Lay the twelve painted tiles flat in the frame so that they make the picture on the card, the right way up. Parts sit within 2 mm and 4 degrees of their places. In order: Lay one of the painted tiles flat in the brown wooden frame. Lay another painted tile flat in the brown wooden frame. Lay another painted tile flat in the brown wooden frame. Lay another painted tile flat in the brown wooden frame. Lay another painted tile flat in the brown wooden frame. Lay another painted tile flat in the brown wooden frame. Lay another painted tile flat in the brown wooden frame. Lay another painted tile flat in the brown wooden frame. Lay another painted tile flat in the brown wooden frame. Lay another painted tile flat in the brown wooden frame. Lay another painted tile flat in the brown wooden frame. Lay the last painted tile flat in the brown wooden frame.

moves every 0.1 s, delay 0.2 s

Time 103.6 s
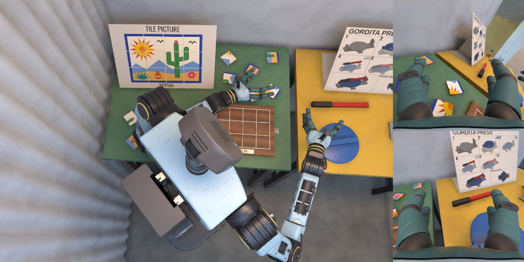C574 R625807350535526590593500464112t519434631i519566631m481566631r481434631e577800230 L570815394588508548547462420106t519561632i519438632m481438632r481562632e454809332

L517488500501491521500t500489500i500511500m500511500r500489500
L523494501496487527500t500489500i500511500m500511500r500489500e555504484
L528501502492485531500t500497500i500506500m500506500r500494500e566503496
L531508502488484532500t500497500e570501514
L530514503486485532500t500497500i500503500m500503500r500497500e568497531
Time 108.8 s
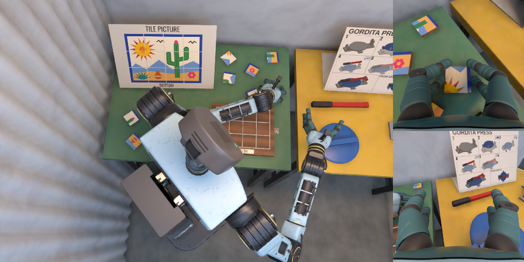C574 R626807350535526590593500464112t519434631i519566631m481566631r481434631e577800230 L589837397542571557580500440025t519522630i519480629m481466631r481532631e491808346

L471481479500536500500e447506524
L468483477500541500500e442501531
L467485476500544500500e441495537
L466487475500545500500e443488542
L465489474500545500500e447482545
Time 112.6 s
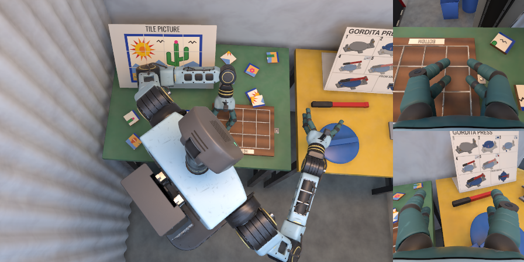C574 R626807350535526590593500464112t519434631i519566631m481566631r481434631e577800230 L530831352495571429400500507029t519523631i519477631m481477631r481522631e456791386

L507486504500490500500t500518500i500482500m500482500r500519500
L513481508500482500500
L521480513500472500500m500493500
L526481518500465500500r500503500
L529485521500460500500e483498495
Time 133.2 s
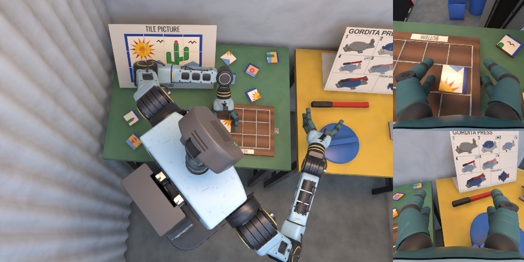C574 R626807350535526590593500464112t519434631i519566631m481566631r481434631e577800230 L530834351502569428400500498091t519554631i519447631m481444631r481555631e453788388

hold
hold
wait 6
L497499498
L494498497
L492498497
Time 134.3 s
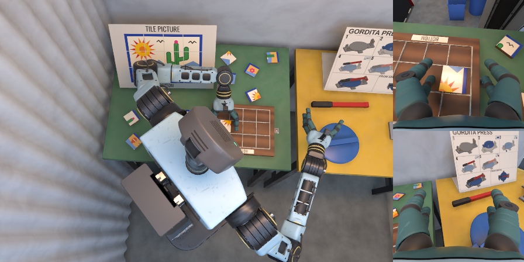C574 R626807350535526590593500464112t519434631i519566631m481566631r481434631e577800230 L530834351502569428400500498092t519554631i519446631m481445631r481555631e453788388

L491499497
L492499498
L493500499
L494500500
L494500500
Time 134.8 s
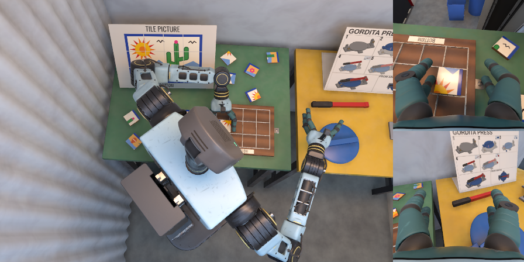C574 R625807350535526590593500464112t519434631i519566631m481566631r481434631e577800230 L527833350502569428400500498092t519554631i519446631m481445631r481555631e450787389

L495500500
L495500499
L496500499
L497499499t500496500i500505500m500505500r500495500
L499497499
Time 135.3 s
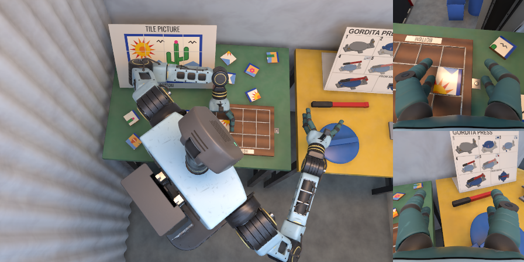C574 R625807350535526590593500464112t519434631i519566631m481566631r481434631e577800230 L526833350502569428400500498092t519554631i519446631m481445631r481555631e449786389

L501495499t500490500i500510500m500510500r500489500
L504494499t500499500i500502500m500502500r500498500
L505494499t500495500i500508501m500508501r500492501
L505495499t500496500i500505500m500505500r500495500
Lt500496500m500504500
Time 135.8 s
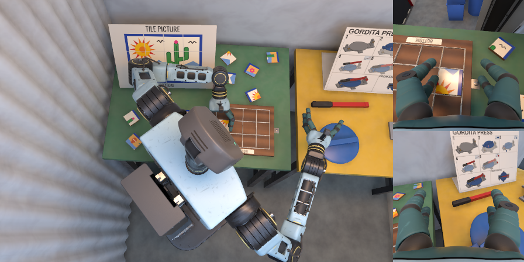C574 R625807350535526590593500464112t519434631i519566631m481566631r481434631e577800230 L526832350502569428400500498079t519548631i519453631m481452631r481548631e449786389

Lt500496500m500503500r500497500
Li500503500m500503500r500497500
Lt500495500i500508500m500508500r500492500
Lt500499500i500503500m500502500r500497500
Li500499500r500501500
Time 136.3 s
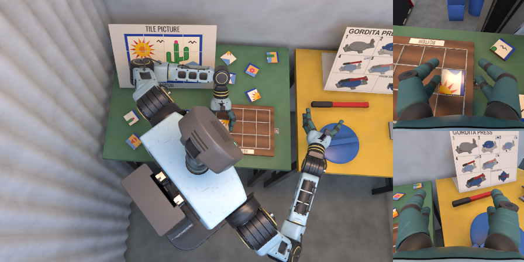C574 R625807350535526590593500464112t519434631i519566631m481566631r481434631e577800230 L527831350502569428400500498067t519542631i519459631m481459632r481541631e450786389

hold
hold
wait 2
L500497500500499500500
L501493502500497500500
L505488509500490500500
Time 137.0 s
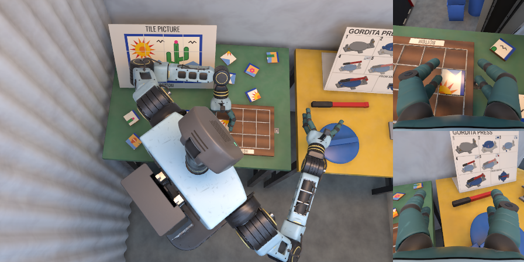C574 R625807350535526590593500464112t519434631i519566631m481566631r481434631e577800230 L527831350502569428400500498067t519542631i519459631m481459632r481541631e450786389

L509485517499482500500
L514484526498472499500
L518486532498464499500
L520488537498460499500
L522491539498457499500
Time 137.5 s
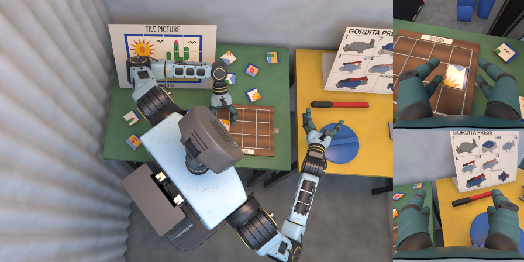C574 R626807350535526590593500464112t519434631i519566631m481566631r481434631e577800230 L530827355513569429402500482067t519542631i519459631m481459632r481541631e447783390

L522493540498457498500
L522495540498456498500
L522496541499456497500
L522497540499456497500
L522498540499456497500
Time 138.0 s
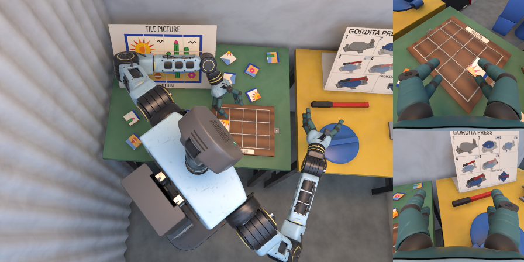C574 R625807350535526590593500464112t519434631i519566631m481566631r481434631e577800230 L539824370550567445426499433067t519542631i519458631m481459632r481542631e437776390

L522499540499456497500e494504493
L522500539500456497500e498519486
L522501539500456497500e504537475
L522501539501455496500e512552464
L522502541501455496500
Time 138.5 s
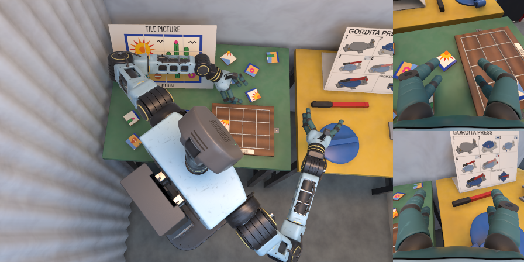C574 R625807350535526590593500464112t519434631i519566631m481566631r481434631e577800230 L549824389575565485481499402067t519542631i519458631m481459632r481542631e433777386

L521504541502454497500
L521505541502454497500
L521507540502454498500
L521509539502455498500
L520511536502457498500e568534455
